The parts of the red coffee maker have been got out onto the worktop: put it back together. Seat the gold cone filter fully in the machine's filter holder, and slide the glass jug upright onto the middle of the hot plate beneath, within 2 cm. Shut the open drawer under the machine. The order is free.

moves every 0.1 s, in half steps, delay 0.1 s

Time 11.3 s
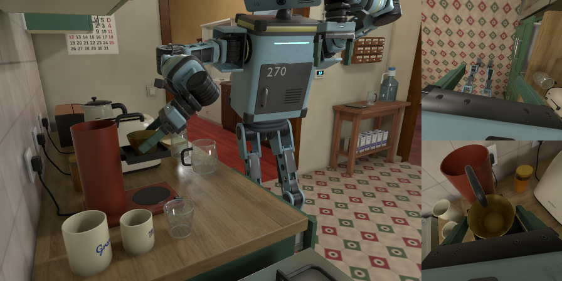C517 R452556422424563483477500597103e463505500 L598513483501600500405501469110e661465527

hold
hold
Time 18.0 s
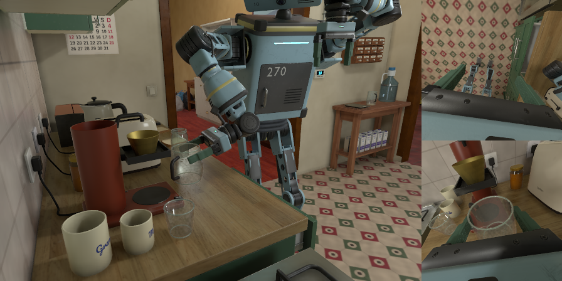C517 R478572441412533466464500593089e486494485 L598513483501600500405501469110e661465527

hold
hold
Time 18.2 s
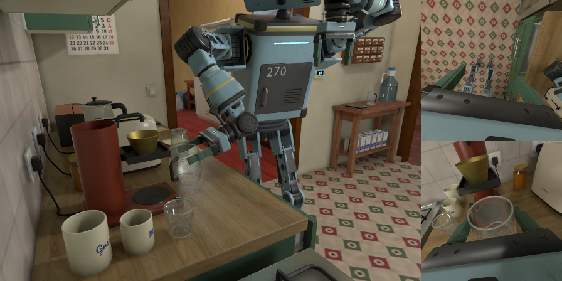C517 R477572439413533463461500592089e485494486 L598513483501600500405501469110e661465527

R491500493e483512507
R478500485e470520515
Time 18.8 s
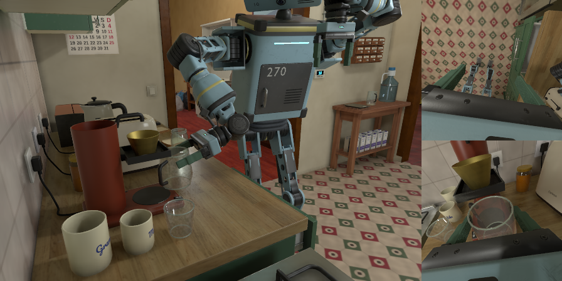C517 R470573434413533463461500592089e477499489 L598513483501600500405501469110e661465527

R453500470e480516513
R453500470
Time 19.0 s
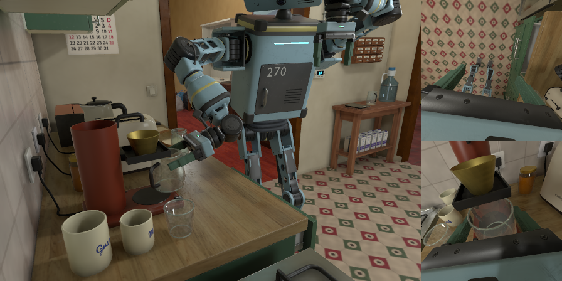C517 R465573430413533463461500592089e474501491 L598513483501600500405501469110e661465527

R457502470
R464506475
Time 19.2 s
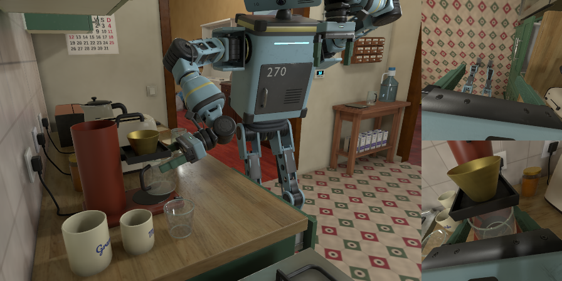C517 R458573426413533463461500592089e473502492 L598513483501600500405501469110e661465527

R480510485e499518504
R495512495e499520504
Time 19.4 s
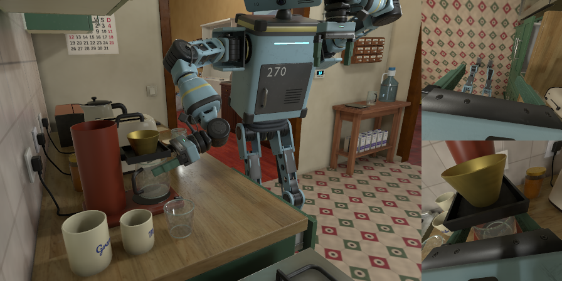C517 R455574424413533463461500592089e473503492 L598513483501600500405501469110e661465527

R498510502
R500504502
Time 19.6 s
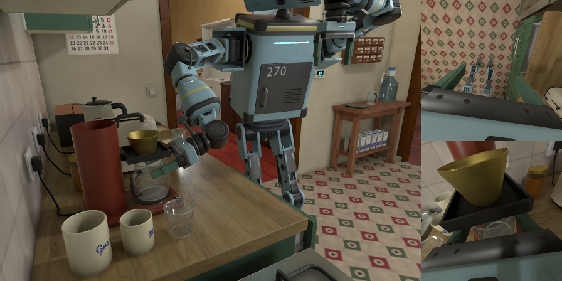C517 R454575423413533463461501592089e473506493 L598513483501600500405501469110e661465527

hold
hold
R500502500502500500521
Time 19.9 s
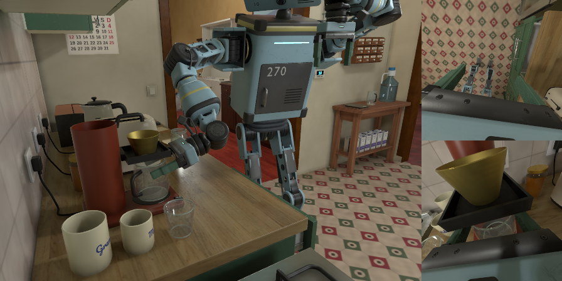C517 R454575423413533463461501592089e473506493 L598513483501600500405501469110e661465527

hold
hold
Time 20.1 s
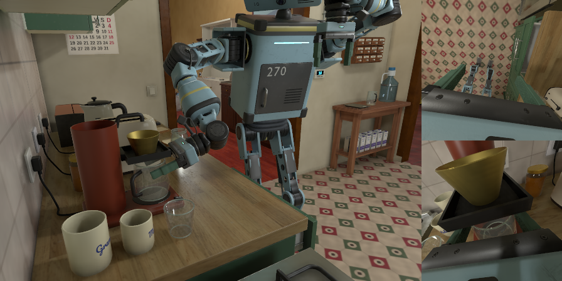C517 R454576423413533463461501592094e473506493 L598513483501600500405501469110e661465527

hold
R508498503
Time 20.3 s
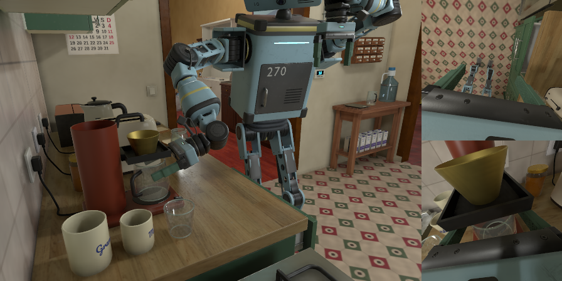C517 R454576423413533463461500592110e473506493 L598513483501600500405501469110e661465527

R522496509
R537494515
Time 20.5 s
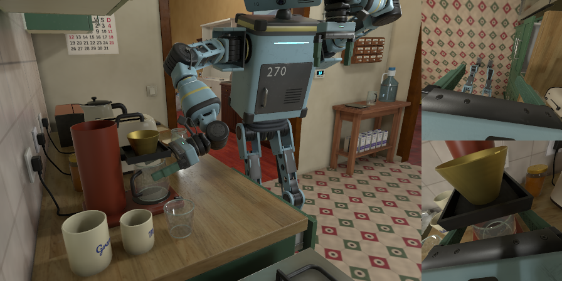C517 R454576423413533463461500592110e473506493 L598513483501600500405501469110e661465527

R547492519
R554484522
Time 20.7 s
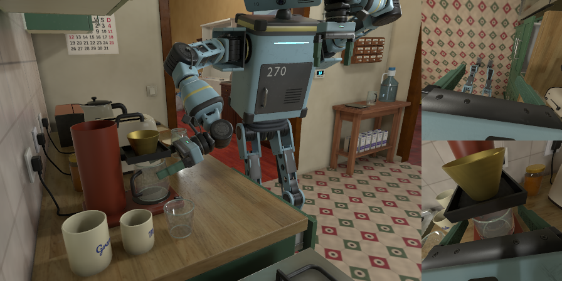C517 R459575425413533463461500592110e473505492 L598513483501600500405501469110e661465527

R558476526
R563472529500500500497
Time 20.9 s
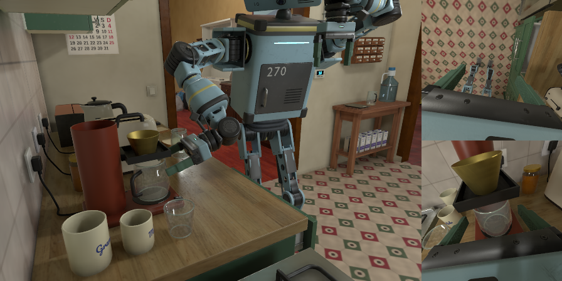C517 R463574427413533463461500592110e474505492 L598513483501600500405501469110e661465527

R567474533
R573490540502500498490
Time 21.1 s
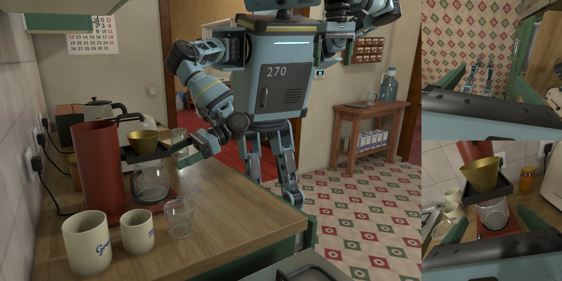C517 R470571430413533463461500592109e475503491 L598513483501600500405501469110e661465527

R574514548504498497500
R573530554504496497489
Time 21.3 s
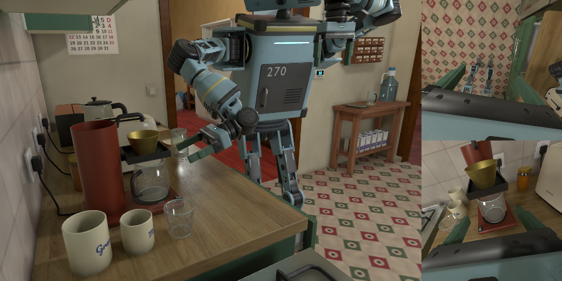C517 R478568434414534463460500592100e476503490 L598513483501600500405501469110e661465527

R571538558503498495500
R573542558503498495489
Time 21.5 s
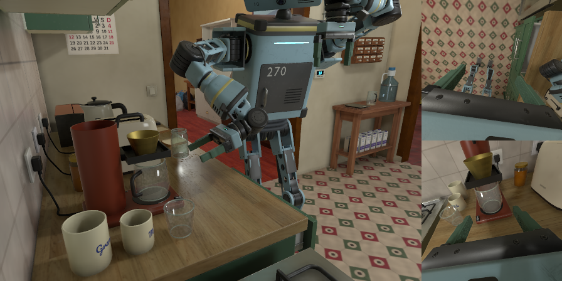C517 R488572441415536462459499591085e480505489 L598513483501600500405501469110e661465527

R573544558503498495500e548530483
R573542556503498495490e556526482
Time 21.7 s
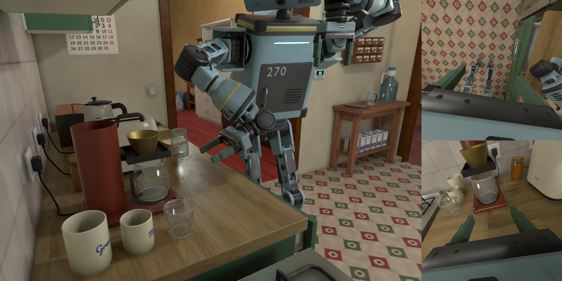C517 R496576448416538462458499591074e484509487 L598513483501600500405501469110e661465527

R573542556503496495500e562522483
R571540556503496495489e570520484
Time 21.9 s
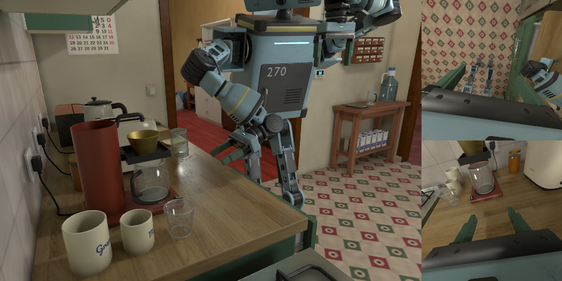C517 R504581454417540461457498590064e490512485 L598513483501600500405501469110e661465527

R571542558503498495500e573524487
R573544558503498495489e574530493
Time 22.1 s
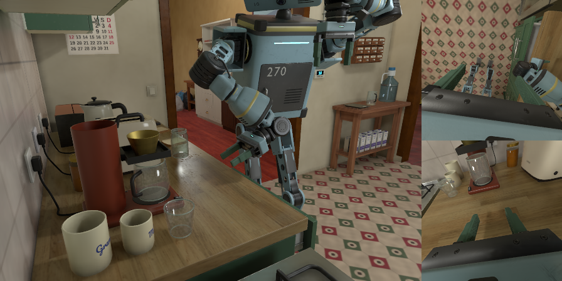C517 R510584459418541461456498590058e497514483 L598513483501600500405501469110e661465527

R571546558503496495500e573534499
R567548559503496495488e570540506
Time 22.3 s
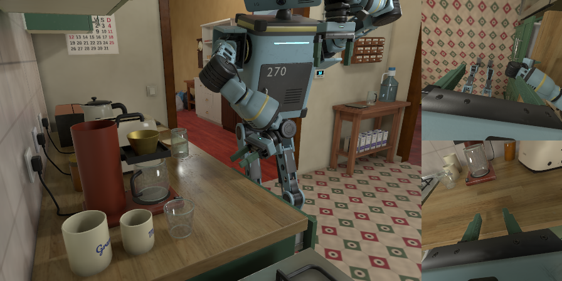C517 R520590467419543460455497589042e506517482 L598513483501600500405501469110e661465527

R565554559503498495500e568544510
R559558558503498495489e569546516
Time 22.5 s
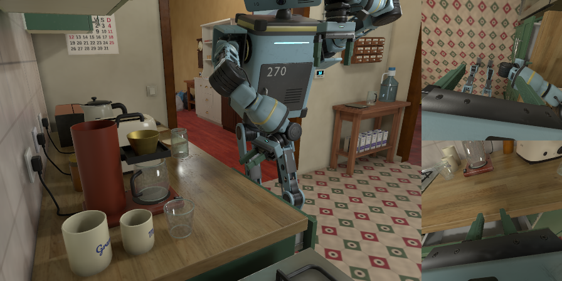C517 R526594472420544460454497589035e514522483 L598513483501600500405501469110e661465527

R551564557503498495500
R538572553503498495491
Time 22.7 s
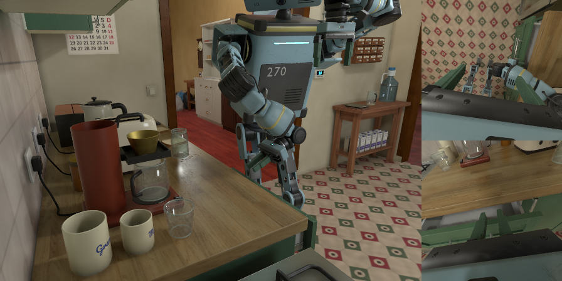C517 R534602481421546460453497588018e522527485 L598513483501600500405501469110e661465527

R519582550
R500586540502498498500
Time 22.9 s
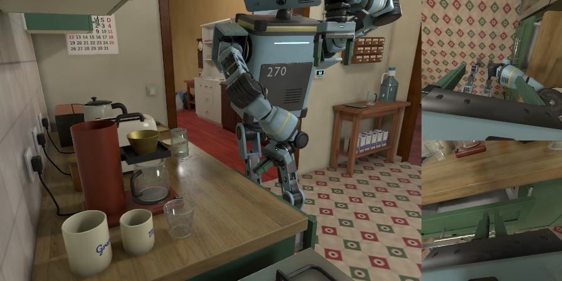C517 R539610487422548460453496588008e527533488 L598513483501600500405501469110e661465527

R487584532
R481570525500498500491
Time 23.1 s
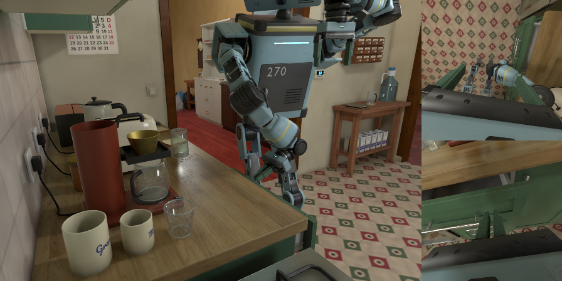C517 R539620491422549460452496588009e530540492 L598513483501600500405501469110e661465527

R486550518
R493528509
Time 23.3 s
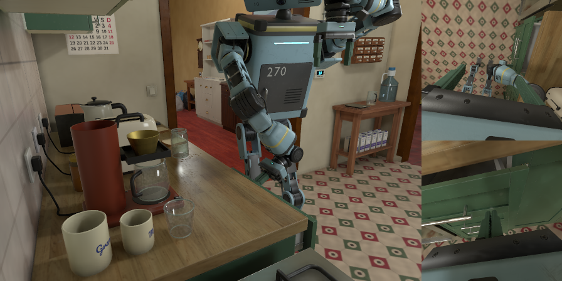C517 R538626494422549460452496588002e531545496 L598513483501600500405501469110e661465527

hold
R500502500
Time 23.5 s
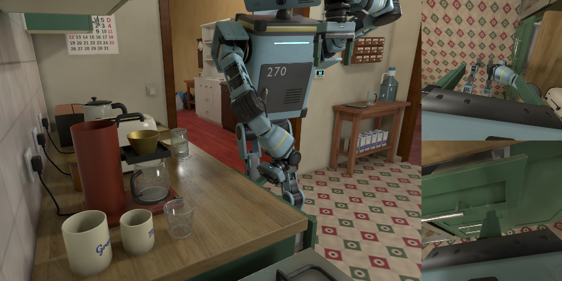C517 R536631496422548459452496587000e531548498 L598513483501600500405501469110e661465527

hold
hold
R487500496
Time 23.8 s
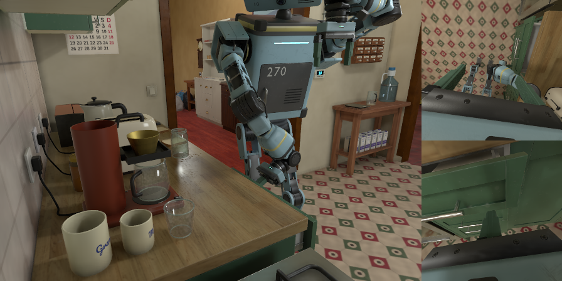C517 R536632496423549459452496587000e531548498 L598513483501600500405501469110e661465527

R474500490
R467502485
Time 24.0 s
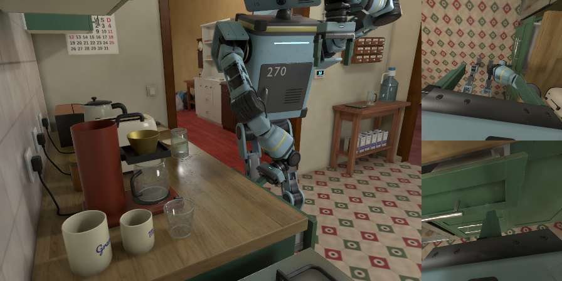C517 R535632495423549459452496587000e530547498 L598513483501600500405501469110e661465527

R463500481
R456500478
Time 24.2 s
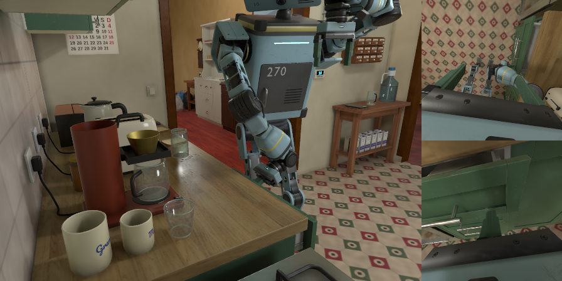C517 R533632494423549459452496587000e528547497 L598513483501600500405501469110e661465527

R452500475
R443502470
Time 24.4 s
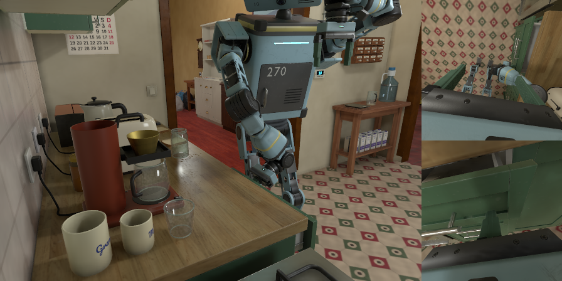C517 R528632492423549459451496587000e525545495 L598513483501600500405501469110e661465527

R441500470
R443500472
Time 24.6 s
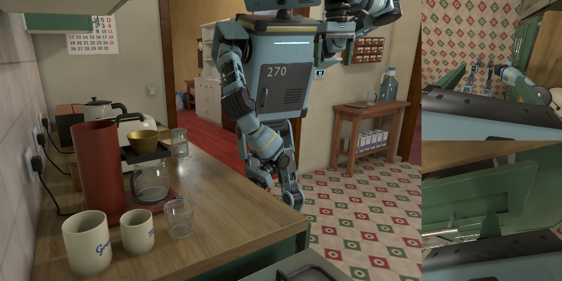C517 R521632488423549459452496587000e520544494 L598513483501600500405501469110e661465527

R448500473
R456500476
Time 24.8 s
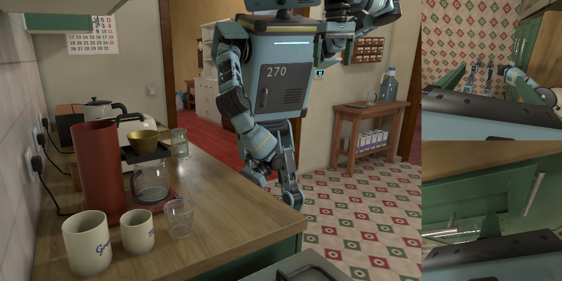C517 R517632486423549459452496587000e516542492 L598513483501600500405501469110e661465527

R465500483
R476500487
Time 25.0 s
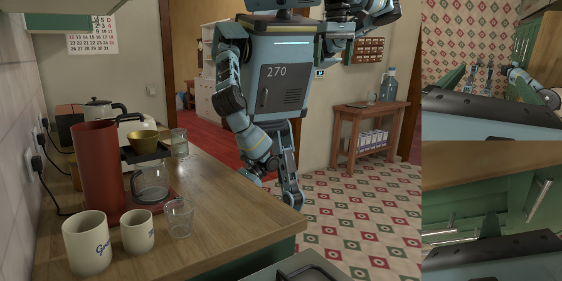C517 R510632482423549459452496587000e513540492 L598513483501600500405501469110e661465527

R480498491e476500501
R483500492e473502506
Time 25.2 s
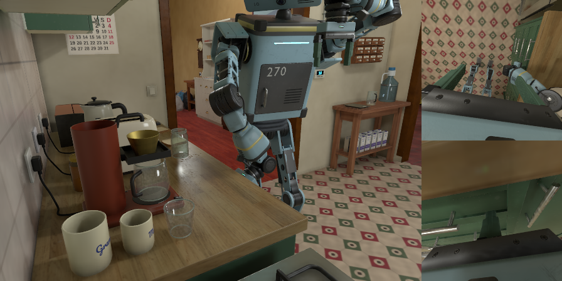C517 R507632481423549459452496587000e511540491 L598513483501600500405501469110e661465527

R481500493e477502505
R478500491e482500503
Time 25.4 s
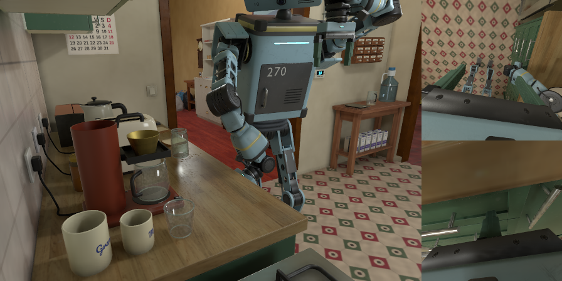C517 R507632480423549459451496587000e508540492 L598513483501600500405501469110e661465527

hold
hold
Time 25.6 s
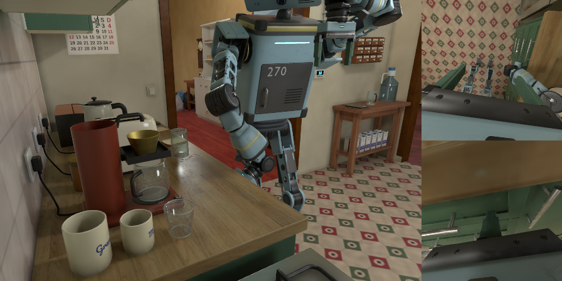C517 R507632480424550459451496587000e507540492 L599513483501600500405501469110e661465527

hold
R494498499
